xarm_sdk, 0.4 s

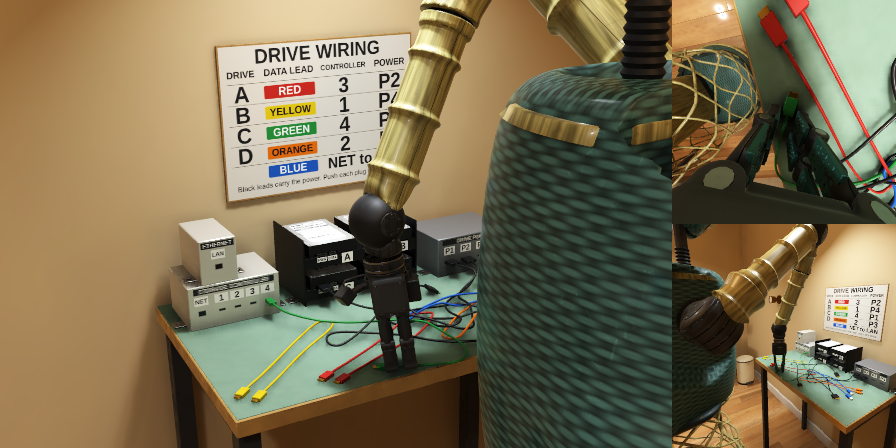R 465 10 23, -8 -12 -99, 85 -52 -1, 20. Base. Camera -493 692 619, 82 -49 -30, -52 -85 -3
arm.set_servo_cartesian([464.8, 9.5, 23.0, -179.6, 8.1, 58.5])
arm.set_gripper_position(155)
base.move(0.0, 0.0, 0.0)

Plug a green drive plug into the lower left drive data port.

arm.set_servo_cartesian([464.9, 9.8, 21.2, -179.6, 8.1, 58.5])
arm.set_gripper_position(151)
